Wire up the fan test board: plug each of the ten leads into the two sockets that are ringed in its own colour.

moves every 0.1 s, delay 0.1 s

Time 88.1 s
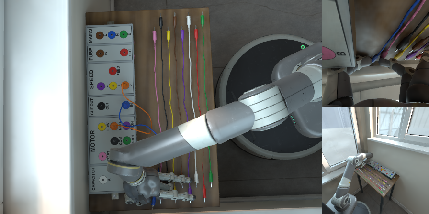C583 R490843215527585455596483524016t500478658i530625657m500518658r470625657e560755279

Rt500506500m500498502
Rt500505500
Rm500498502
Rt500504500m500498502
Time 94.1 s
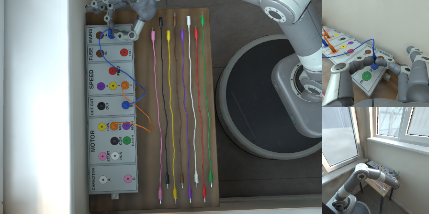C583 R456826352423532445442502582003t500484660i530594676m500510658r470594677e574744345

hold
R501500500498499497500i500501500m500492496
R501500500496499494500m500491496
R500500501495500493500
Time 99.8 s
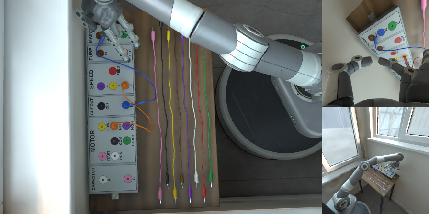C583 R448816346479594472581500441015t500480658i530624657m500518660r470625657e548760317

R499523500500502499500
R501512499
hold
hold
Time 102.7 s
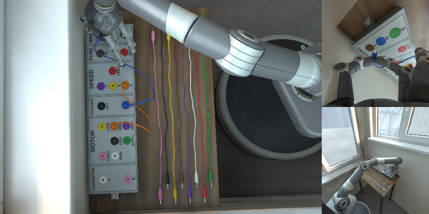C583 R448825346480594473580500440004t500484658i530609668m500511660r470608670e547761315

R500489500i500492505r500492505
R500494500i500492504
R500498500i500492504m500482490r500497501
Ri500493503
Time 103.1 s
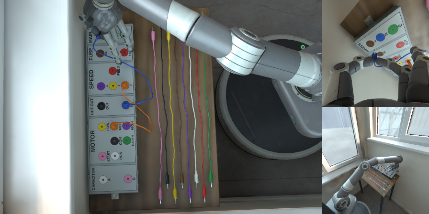C583 R448821346480594473580500440004t500484658i530600674m500511660r470600675e548760316

Rr500499500
Rr500497501
hold
Rt500513492r500496502
hold
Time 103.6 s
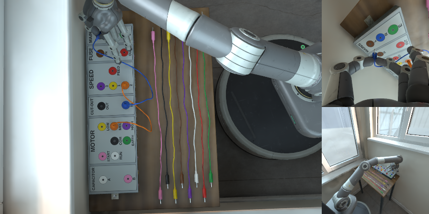C583 R448821346480594472580500440004t500484658i530595676m500511660r470597675e548760316

hold
R500501500
hold
hold
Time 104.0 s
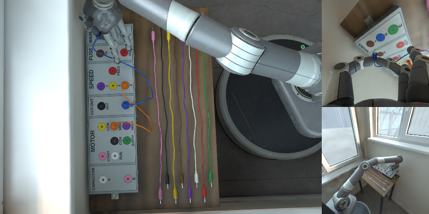C583 R448821346480594472580500440004t500484658i530595676m500511661r470595677e548760316

hold
R504486499501497500500
R510474497501493500500
R521468494502487500500
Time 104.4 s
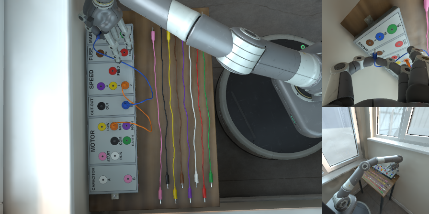C583 R449818346481594473582500442004t500484658i530595676m500511661r470595677e548760316

R530470491502482499500
R539481488502478499500
R544493487502475498500
R546499486501473498500
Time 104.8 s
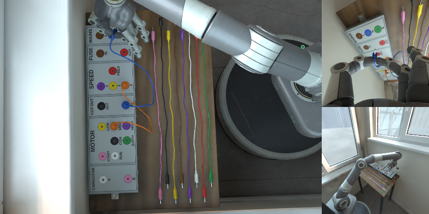C583 R466808341490595471596501473004t500484658i530595676m500511661r470595677e559748314

R547503486500472498500
R545510487499472498500
R541518488499473498500
R533530490498475498500
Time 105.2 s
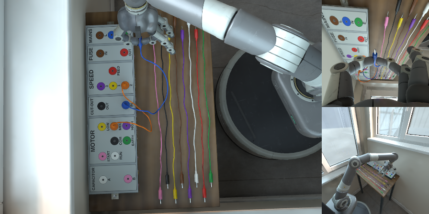C583 R483810336502595469600501509004t500484658i530595676m500511661r470595677e569740312

R526539492498478498500
R518543494498484499500
R514541495498490499500
R510533498
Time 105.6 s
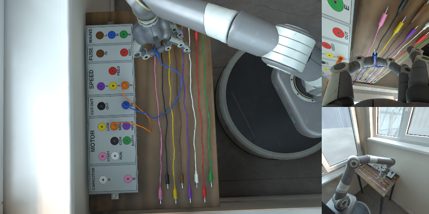C583 R494827332512594468593500537004t500484658i530595676m500511661r470595677e572738311

R505526499500499500500
R503521499
R501519499
R500518500m500480487
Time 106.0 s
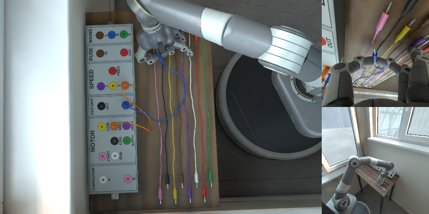C583 R496838332514594468592500539004t500484658i530596675m500511661r470595677e570740311

R500518501i500499501m500480488
R501517502t500509494i500502500m500486491r500508496
Rt500502497i500511495m500497496r500520488
Rt500497499i500522487m500505499r500521487
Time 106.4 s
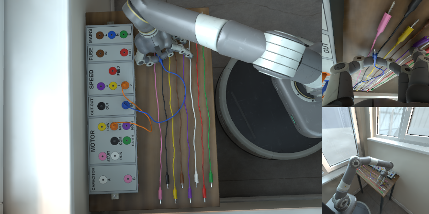C583 R496841331517594472592494539004t500484658i530599673m500511661r470598675e567742309

Rt500496500i500518489m500507500r500516489
Rt500496500i500512491m500507501r500513490
R502503502i500510491m500504501r500509493
R502502501497500504500t500499500i500510491m500501500r500507495
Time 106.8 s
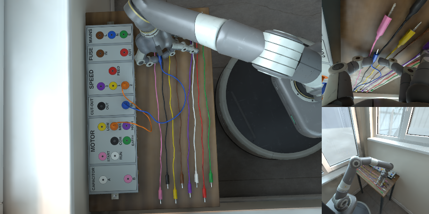C583 R496843332516594471592496539014t500480658i530622659m500518660r470621660e567742310

R501501501i500509492r500504497
R500494500
R500488501i500501499
R500483500i500496504
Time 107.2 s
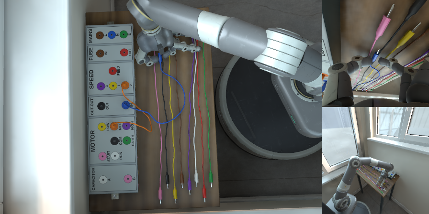C583 R496842332514594469592499539014t500480658i530631651m500518660r470624658e568741310

R500481500i500494506
R500481500
R500484500
R500491500
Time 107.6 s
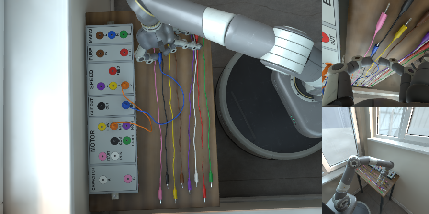C583 R496834332513594469592500539014t500480658i530626656m500518660r470624658e571739311

R500497500
hold
hold
R500492499505500501500t500499500
R500482499512501502500
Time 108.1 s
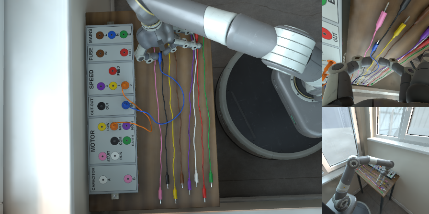C583 R497832332513594469592500539014t500480658i530625657m500518660r470624658e572738311

R501475497519502504500
R500474497524502505500
R501473496528502507500
R500475496530503508500
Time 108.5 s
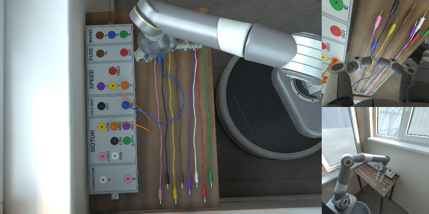C583 R497823332508600494593495536015t500479658i530625657m500518660r470623658e582733304

R500491497530503508500
R499511498529503508500
R499527497523502507500
R499534498516501505500e495505485
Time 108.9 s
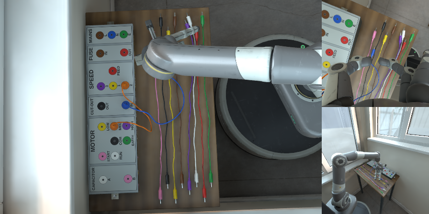C583 R496819332496593536595493529015t500479658i530625657m500518660r470623658e594729297

R500531500e492505490
R500521500503500501500
R501510499
hold
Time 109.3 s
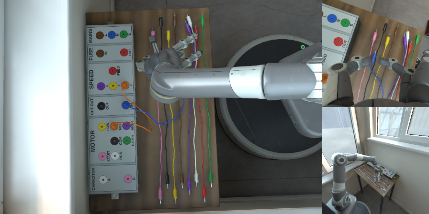C583 R496832331492586550596493527015t500479658i530625657m500518660r470623658e591731291

hold
hold
R500508500503500499500
R500517500506500498500
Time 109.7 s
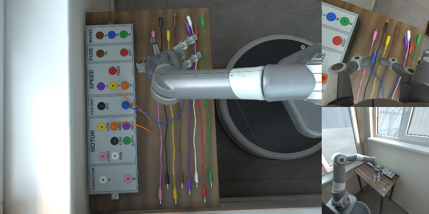C583 R496832331492586550596493527015t500479658i530625657m500518660r470623658e591731291

R500522500506500499500
R500522501
R500518501501499500500
R500513500
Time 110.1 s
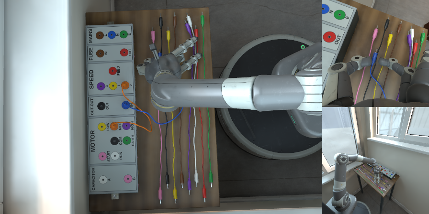C583 R496841332493583556596490527015t500479658i530625657m500518660r470623658e586735285

R501506499
hold
Rt500504501m500496500
Rm500495500
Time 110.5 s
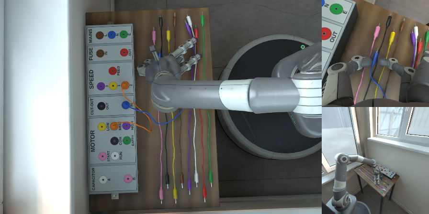C583 R496843332493582556596490527015t500480657i530625657m500518660r470624658e585735285

Rt500504501m500495500
Rt500499500m500495500
R501503500m500495500
Rt500501499i500499501m500497498
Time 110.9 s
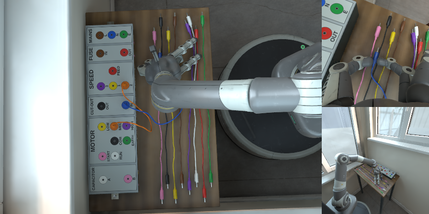C583 R496843332493582556596490527007t500482657i530625657m500512660r470624658e585735285

R501501500t500503499i500496503m500495497r500498501
R501496499t500504500i500495504m500495497r500497503
R500490499t500505499i500494505m500495497r500496504
R499482500i500492506m500494497r500497503
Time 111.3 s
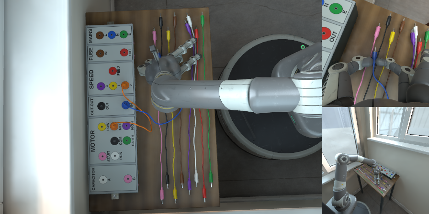C583 R496842331493583556596489527005t500482657i530621660m500511659r470620661e586735285

R500479501t500506497i500492506m500492496r500497502
R500480501i500492506r500495504
R500484500i500492505r500494505
R500489500i500492505r500496503
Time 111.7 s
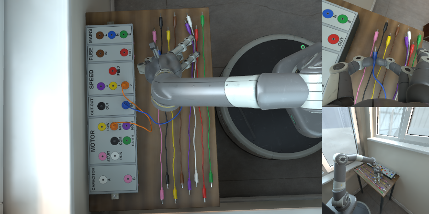C583 R496835332493583556596490528004t500483658i530613666m500511660r470614666e589733287

R500494500i500492505r500496503
R500498500i500492505
Ri500492505r500497502
hold
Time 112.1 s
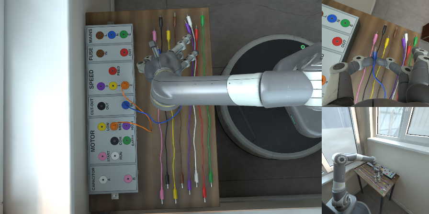C583 R496832332493583556596490527004t500483658i530604672m500511660r470610669e590732288

hold
R496490502495501502500t500508496m500488493
R491480505489503504500t500509496m500487493
R488473509482504506500t500510495m500485491r500499500
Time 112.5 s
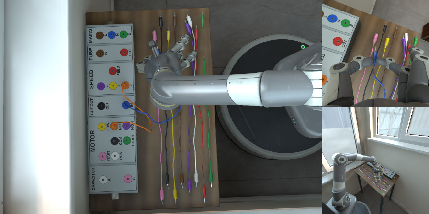C583 R495830332492584554596491527004t500483658i530598675m500511660r470608670e591732289

R486471510477504507500t500509495m500486492
R486470511474506508500m500485491r500498501
R486472511473506508500t500511493m500482488r500495503
R485475511472506506500t500512493m500481488r500494503
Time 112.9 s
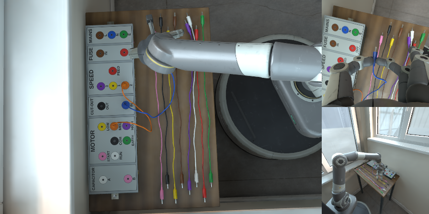C583 R489818335486596526598509519004t500483658i530598675m500511660r470606671e593729300

R483478512472506505500t500513492i500500499m500479487r500497502
R480482513471506504500t500514492i500501499m500479486r500499500
R478485513470506503500m500478486r500499500
R476488515470506502500t500515491i500502499m500477485r500501499
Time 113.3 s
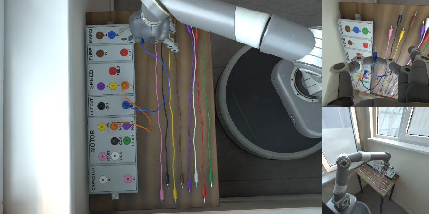C583 R482808339480597487598521503004t500483658i530598675m500511660r470602673e586731308

R475492516471506501500i500502499m500477484r500499500
R474495516471505500500t500516490m500476483
R471498516470504499500
R469501517471504498500t500516489i500499500m500475482r500499501
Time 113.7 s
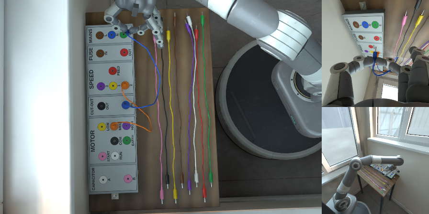C583 R471803344476583449597519486004t500484659i530600674m500511661r470601673e568742323

R469505517473503498500e468549555
R476515513479502498500t500517489m500474481r500498501e479543547
R485526510485502499500t500518488i500499501m500473480e486533531
R492530503492501500500
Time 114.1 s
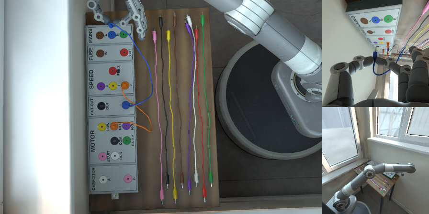C583 R458805351477560423597508477004t500484659i530599674m500511661r470600674e553762344

R497530501497501500500i500497501r500497501
R500528500t500515490i500496502m500477484r500496502
R501527500t500512493i500495502m500481488r500495502
R500523500t500509494i500496502m500485491r500496502
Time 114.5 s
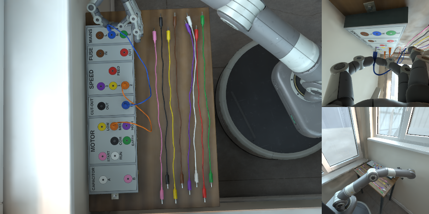C583 R456818352476554419597505475004t500484659i530596676m500511661r470596676e550768348

R500517500i500498501r500498501
R500510500
Ri500501499r500501499
hold
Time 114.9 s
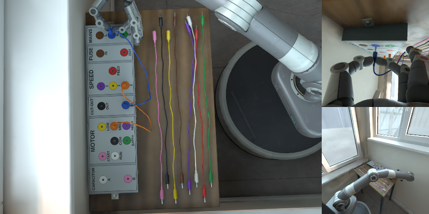C583 R456826352476554419597505475004t500484659i530593677m500511661r470593677e549770348

hold
hold
R501501500502500501500
R501502500503500501500
R500502500
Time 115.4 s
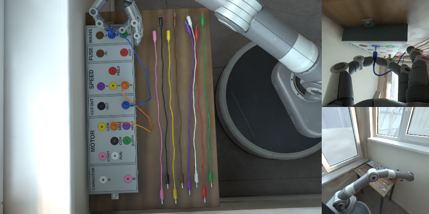C583 R456826352476555420597506475004t500484659i530594676m500511661r470594676e549769347

R499503500
R500503500
R500503500
R500503500
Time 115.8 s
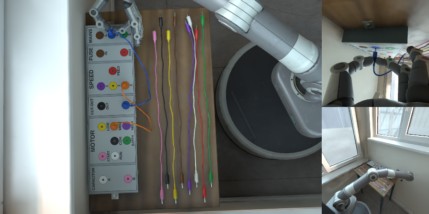C583 R456827352476556421597507475004t500484658i530594676m500511661r470594676e549769347

R500504500t500511493i500501500m500482488r500501500
R500505500t500513492m500480486
R500506500t500515491m500477484
R500505500t500516490m500475482
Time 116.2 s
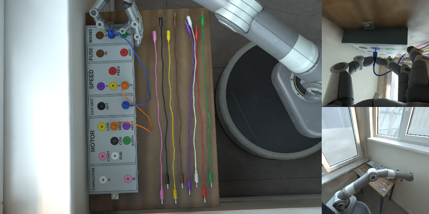C583 R456828352476556421597507475004t500484658i530595676m500511661r470595676e549769347

R500504500t500518488m500472479
Rt500519487m500471478
hold
hold
R500500500500500500500
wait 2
